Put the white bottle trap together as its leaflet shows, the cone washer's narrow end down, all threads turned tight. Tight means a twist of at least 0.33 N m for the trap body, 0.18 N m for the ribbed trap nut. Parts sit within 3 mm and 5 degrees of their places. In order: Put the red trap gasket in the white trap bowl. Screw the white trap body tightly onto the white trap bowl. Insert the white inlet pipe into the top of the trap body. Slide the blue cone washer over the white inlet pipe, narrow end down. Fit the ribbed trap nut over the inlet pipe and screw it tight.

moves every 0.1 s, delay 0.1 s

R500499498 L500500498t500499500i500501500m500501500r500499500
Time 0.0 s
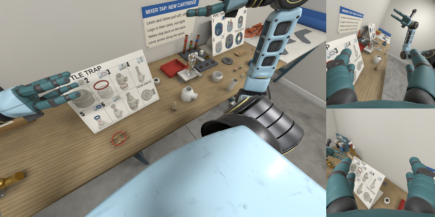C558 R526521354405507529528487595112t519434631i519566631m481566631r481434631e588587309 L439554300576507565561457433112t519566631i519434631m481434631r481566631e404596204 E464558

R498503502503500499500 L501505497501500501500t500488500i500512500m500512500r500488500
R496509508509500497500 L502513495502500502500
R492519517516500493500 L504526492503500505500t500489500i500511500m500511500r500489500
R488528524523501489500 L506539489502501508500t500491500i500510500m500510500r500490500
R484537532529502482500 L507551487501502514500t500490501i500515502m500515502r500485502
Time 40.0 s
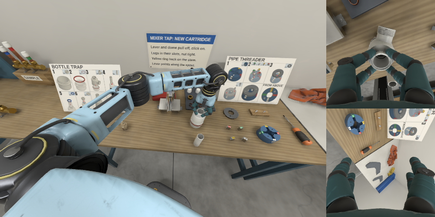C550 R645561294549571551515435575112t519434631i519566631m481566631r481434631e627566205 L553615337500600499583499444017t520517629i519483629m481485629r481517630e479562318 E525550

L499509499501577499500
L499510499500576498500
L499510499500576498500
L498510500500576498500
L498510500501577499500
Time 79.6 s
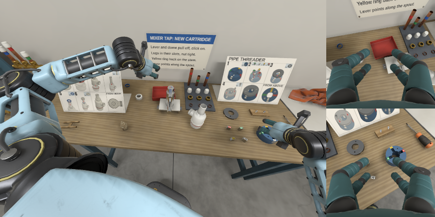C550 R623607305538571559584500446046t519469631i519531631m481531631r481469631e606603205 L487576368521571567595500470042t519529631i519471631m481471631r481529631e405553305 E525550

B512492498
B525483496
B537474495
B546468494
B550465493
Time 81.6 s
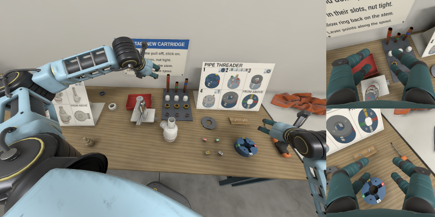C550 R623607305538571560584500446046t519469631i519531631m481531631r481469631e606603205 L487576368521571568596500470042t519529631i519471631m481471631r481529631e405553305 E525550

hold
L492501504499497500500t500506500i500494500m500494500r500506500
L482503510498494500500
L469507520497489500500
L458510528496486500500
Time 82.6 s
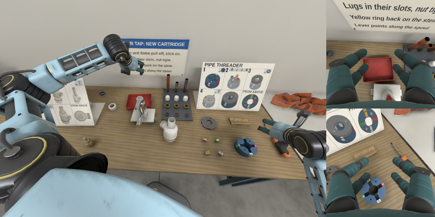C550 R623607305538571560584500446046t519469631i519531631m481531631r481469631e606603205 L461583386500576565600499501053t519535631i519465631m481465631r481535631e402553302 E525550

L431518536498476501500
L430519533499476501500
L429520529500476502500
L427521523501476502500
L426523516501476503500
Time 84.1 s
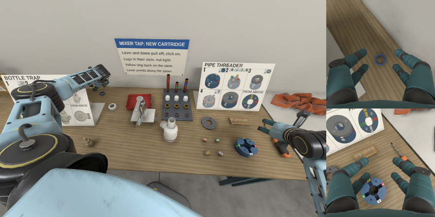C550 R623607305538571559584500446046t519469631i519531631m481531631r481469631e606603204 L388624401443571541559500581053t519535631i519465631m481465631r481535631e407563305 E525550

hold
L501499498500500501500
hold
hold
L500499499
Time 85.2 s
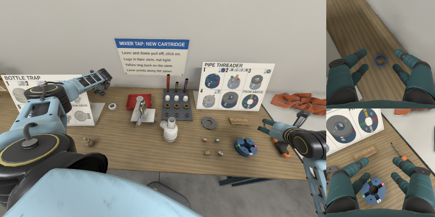C550 R623607305538571560584500446046t519469631i519531631m481531631r481469631e606603205 L387629402442571541558500582053t519535631i519465631m481465631r481535631e411566308 E525550

L492518505
L492517504
L493514503
L495511502
L497507501
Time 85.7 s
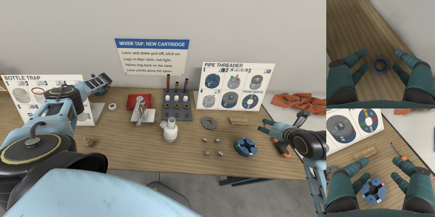C550 R623607305538571560584500446046t519469631i519531631m481531631r481469631e606603204 L383638405442571541558500582053t519535631i519465631m481465631r481535631e418571311 E525550

hold
hold
hold
hold
Lt500488500i500512500m500511500r500488500
Lt500497500i500504500m500504500r500496500
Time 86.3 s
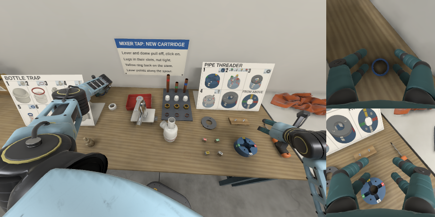C550 R623607305538571560584500446046t519469631i519531631m481531631r481469631e606603205 L382640406442571541558500582053t519535631i519465631m481465631r481535631e421573313 E525550

Lt500494499i500510499m500511499r500489499
Lt500490497i500516496m500518496r500482496
Lt500488497i500518495m500519495r500480495
Lt500489498i500515496m500516496r500483496
Lm500516496r500483496
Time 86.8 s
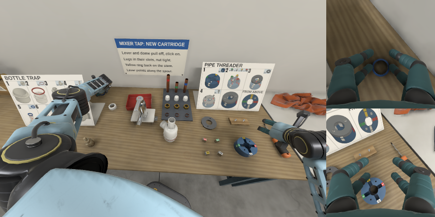C550 R623607305538571560584500446046t519469631i519531631m481531631r481469631e606603205 L382640406442571541558500582023t519521629i519482629m481475630r481526631e421573313 E525550

hold
Lt500506503i500488505m500502501r500497501
Lt500507503i500487505
Lm500503501r500496500
hold
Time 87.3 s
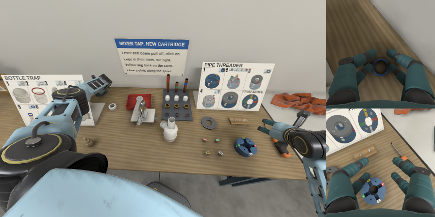C550 R623607305538571560584500446046t519469631i519531631m481531631r481469631e606603205 L382640406442571541558500582022t519521630i519482630m481474631r481526632e421573313 E525550

Li500498500m500505500r500494499
Lm500506499
Lr500493499
Lm500507499
Lr500492499
Lm500508498r500492498
Lr500491498
Lm500509498
L500501499r500490498
Lm500510498
Lm500511498r500489497
Lm500511497
Lm500512497
Lr500488497
Lm500513497
L500499499
L501496499r500487497
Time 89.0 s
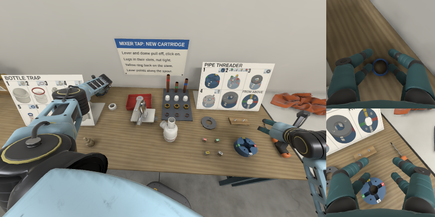C550 R623607306538571560584500446046t519469631i519531631m481531631r481469631e605603205 L382640406442571541558500582030t519523631i519477631m481474632r481525632e421573313 E525550

L501492499m500514496r500487496
L500488499r500486496
L500486498m500513496
L500485498m500511497r500490497
L500486498m500510497
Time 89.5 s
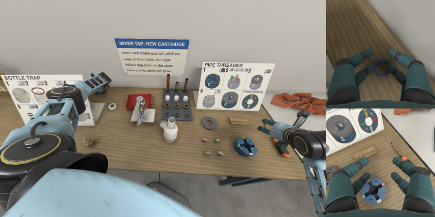C550 R623607305538571559584500446046t519469631i519531631m481531631r481469631e606603204 L382637406442571541558500582030t519523631i519477631m481479631r481522631e419571312 E525550

L500489499r500490497
Lm500509498
Lr500491497
hold
L501499498m500508498
Lr500491498
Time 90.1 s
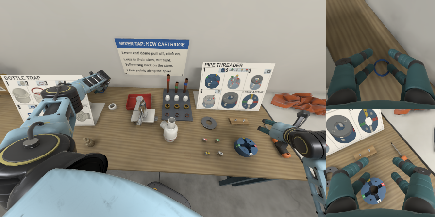C550 R623607305538571559584500446046t519469631i519531631m481531631r481469631e606603204 L382634406442571541558500582030t519523631i519477631m481479631r481522631e417569311 E525550

hold
Lm500507498
L504498497500499500500
L512496495500497500500r500492498
L523493491500495499500m500506499
L537491487500493499500
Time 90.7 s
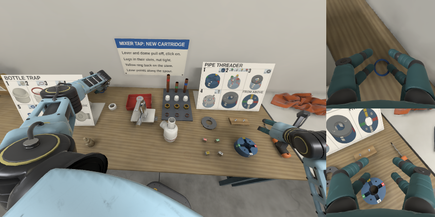C550 R623607305538571559584500446046t519469631i519531631m481531631r481469631e606603204 L383634406442571540557500582030t519523631i519477631m481479631r481522631e416569311 E525550

L549488482500490499500m500505499
L558486478499489499500
L560485470499490498500
L556486460497493496500m500505499r500493498
L546487449496498495500
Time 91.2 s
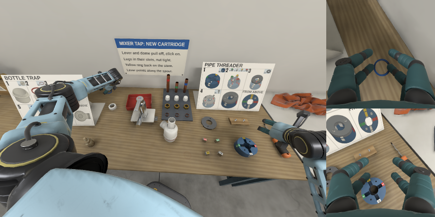C550 R623607305538571559584500446046t519469631i519531631m481531631r481469631e606603204 L402629398438572532546499589030t519523631i519477631m481478631r481522631e414567310 E525550

L532489439495504493500m500504499
L520493432494508491500r500494498
L511496427494511491500
L507502427495512492500
L505510427496511495500r500495498
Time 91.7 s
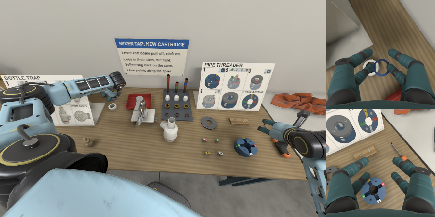C550 R623607305538571559584500446046t519469631i519531631m481531631r481469631e606603204 L416626377446578531549500587030t519523631i519477631m481478631r481522631e400560299 E525550

L503517431498509498500m500504499
L502523437500507501500
L501524446501505502500
L501521458501503502500m500503499r500496499
L501516471501502502500
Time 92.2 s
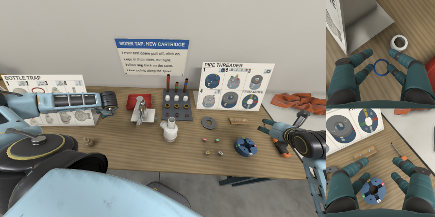C550 R623607306538571560584500446046t519469631i519531631m481531631r481469631e606603205 L418631350454581537561499579030t519523631i519477631m481478631r481522631e390552285 E525550

L501512484
L500510493
L500507498r500497499
L500505499
L500503499m500503499
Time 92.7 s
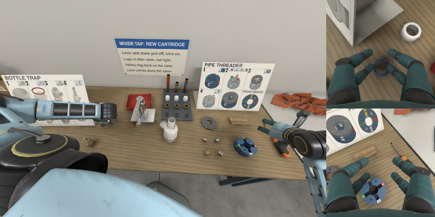C550 R623607306538571560584500446046t519469631i519531631m481531631r481469631e606603205 L418638341453579539563500577030t519523631i519477631m481477631r481522631e390553285 E525550

Lt500510500i500490500m500492499r500508500
Lm500490499r500510500
L500500499m500489500r500511500
hold
Lm500497501
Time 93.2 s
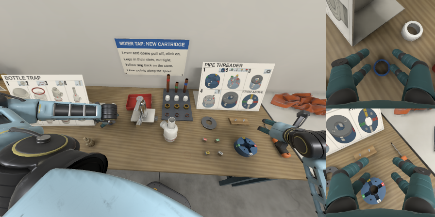C550 R623607306538571560584500446046t519469631i519531631m481531631r481469631e606603205 L418639341453579539563500577047t519532631i519469631m481470630r481530631e390553285 E525550

hold
L500498499t500502500i500497500m500498501r500502501
L500496499m500498500
L500492499t500502500
L500487499i500499500r500501500
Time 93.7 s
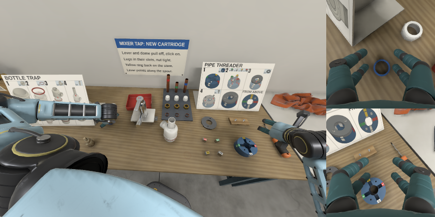C550 R623607306538571560584500446046t519469631i519531631m481531631r481469631e606603205 L418639341453579539563500577052t519534631i519466631m481466631r481534631e390553285 E525550

L500483499
L500482499e496496493
L500486499e497498494
L500491499e498501496
L500496499
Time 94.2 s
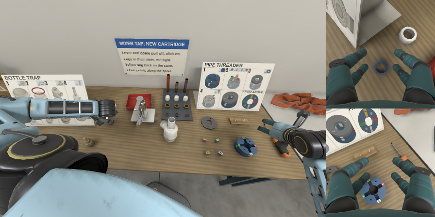C550 R623607306538571560584500446046t519469631i519531631m481531631r481469631e606603205 L418632341453579539563500577053t519535631i519465631m481465631r481535631e389551282 E525550

hold
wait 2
Lt500502500i500499500m500499500r500501500
Lt500508502i500492502m500492502r500508502
Lt500519502i500481502m500481502r500519502
Lt500525500i500473500m500473500r500527500
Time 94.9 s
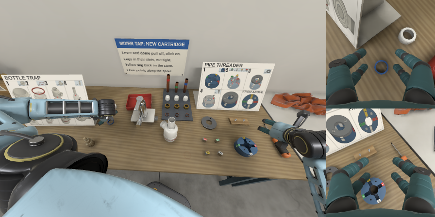C550 R623607306538571560584500446046t519469631i519531631m481531631r481469631e606603205 L418632341453579539563500577057t519537632i519464631m481463631r481537631e389551282 E525550

Lt500523498i500475498m500476498r500524498
Lm500484498
hold
hold
Lt500501500i500499500
L500500499501497498500t500489500i500511500m500511500r500489500
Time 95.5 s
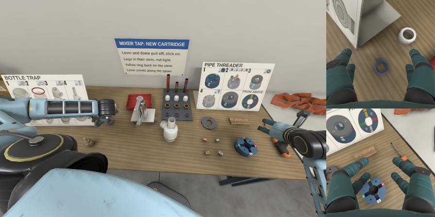C550 R623607306538571560584500446046t519469631i519531631m481531631r481469631e606603205 L418632341453579539563500577112t519565631i519434631m481434631r481565631e389551282 E525550

L501501498505491495500t500488500i500513500m500512500r500488500
L502502498508483490500t500489500i500512500m500511500r500488500
L504504497511473484500t500490500i500511500m500510500r500489500
L504506497511465477500t500489498i500512498m500510499r500489498
L505507498509458471500t500489495i500512494m500510498r500489494
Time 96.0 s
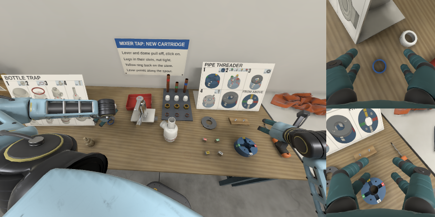C550 R623607306538571560584500446046t519469631i519531631m481531631r481469631e606603205 L419633340454581537549488586089t519552631i519447631m481446632r481552631e389551282 E525550

L504507498504455467500t500488488i500512488m500510493r500488488
L503507499499454466500t500484483i500516483m500514486r500483483
L502506499494457467500t500486485i500514485m500516483r500486485
L500505500490462470500t500490489i500511488m500513485r500489488
L500504500488470475500t500497496i500504495m500509489r500496495
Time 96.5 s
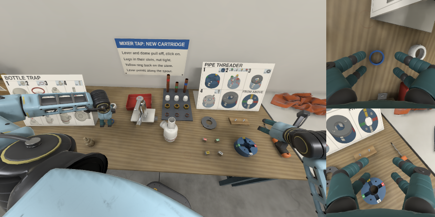C550 R623607306538571560584500446046t519469631i519531631m481531631r481469631e606603205 L421636339476595518480477595045t519530615i519468617m481465621r481531617e388549279 E525550

L500503500489477481500t500498497i500502497m500503495r500498497
L500502500492485487500i500502498m500502497r500498498
L500500499495492493500t500498499i500503499m500502500r500497499
L500499499498497497500t500494497i500510495m500510496r500490495
Lt500499500i500500499m500501499r500499499
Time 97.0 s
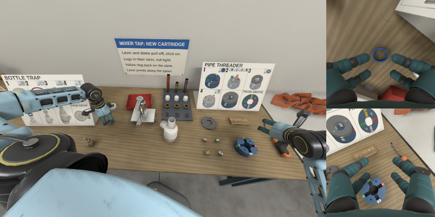C550 R623607306538571559584500446046t519469631i519531631m481531631r481469631e606603205 L421638339499600500447499585035t519525610i519474610m481474610r481526610e388550279 E525550

Lt500501500
hold
L500500499i500498501r500503501
L500505499
L500512499
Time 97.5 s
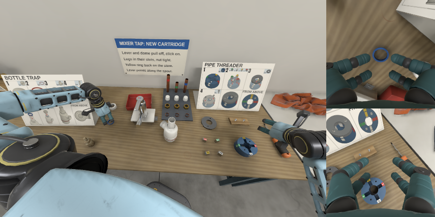C550 R623607306538571559584500446046t519469631i519531631m481531631r481469631e606603205 L421638339500600500446500584033t519525609i519475609m481476609r481524609e388550279 E525550

L500518499
L500521499
L500520499
L501519499
L500516499
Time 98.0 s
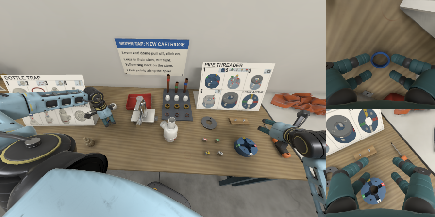C550 R623607306538571559584500446046t519469631i519531631m481531631r481469631e606603205 L421645339500600500446500584034t519525609i519475609m481475609r481525609e389551282 E525550

L500513499
L500508499
Lt500495500i500505500m500505500r500495500
Li500505500m500505500
Lt500495500r500495500
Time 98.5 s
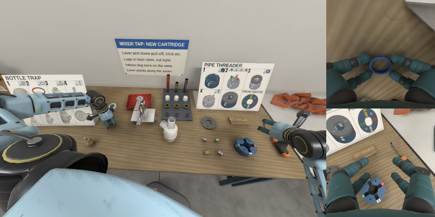C550 R623607306538571560584500446046t519469631i519531631m481531631r481469631e605603206 L421649340500600500446500584032t519524609i519476609m481476609r481524609e389553284 E525550

Lt500496501i500504501m500504501r500496501
Lt500496501i500504501m500504501r500496501
Lt500501501i500500501m500500501r500500501
Lt500500499i500502499m500502499r500498499
Lt500498498i500505497m500505497r500495497
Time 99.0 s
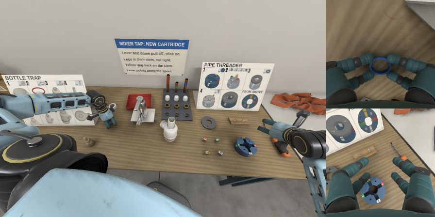C550 R623607306538571560584500446046t519469631i519531631m481531631r481469631e605603206 L421649340500600500446500584021t519518609i519481609m481481609r481519609e389553284 E525550

Lt500496498i500506497m500506497r500493497
Lr500494497
Lt500497499r500495498
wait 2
L499494498
L499482498501501501500
L500463498508505504500e491489478
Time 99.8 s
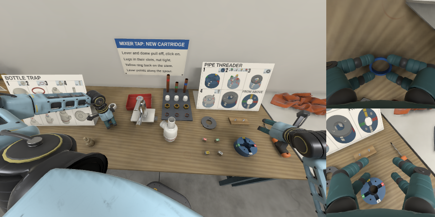C550 R623607306538571560584500446046t519469631i519531631m481531631r481469631e606603205 L421649340500600500446500584019t519518607i519482607m481482607r481518607e389553284 E525550

L501447498516511507500e487484463
L501436500523516511500
L501431505526520513500
L502431519526521515500
L505433532525520515500
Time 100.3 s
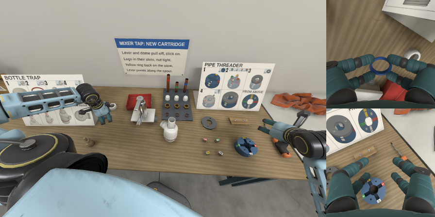C550 R623607306538571560584500446046t519469631i519531631m481531631r481469631e606603205 L421629341491597523461476589019t519518607i519482607m481482608r481518608e386546270 E525550

L512436541522519513500
L521438542520519511500
L535442538516519508500
L547447531514519505500
L560454523511518502500
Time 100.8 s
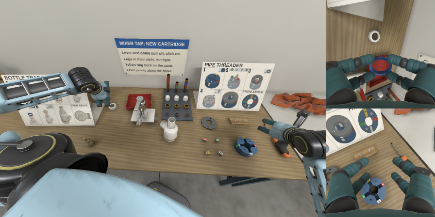C550 R623607306538571559584500446046t519469631i519531631m481531631r481469631e606603205 L425604355485584552490447584019t519518607i519482607m481482608r481518608e385545269 E525550

L568462515508518500500
L574471506504518499500
L576478498501518498500
L577485488497518497500
L576490480495517496500
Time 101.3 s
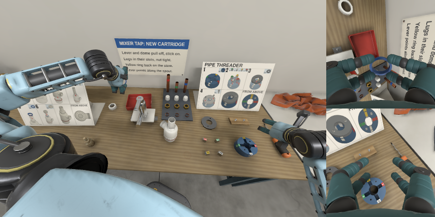C550 R623607306538571559584500446046t519469631i519531631m481531631r481469631e606603205 L455587363500577564515437576019t519518607i519482607m481482608r481518608e391550286 E525550

L574493470492517497500e531509544
L571495463489517498500e534505542
L566499455487517500500e537504539
L560503448485517502500
L553509442483517505500
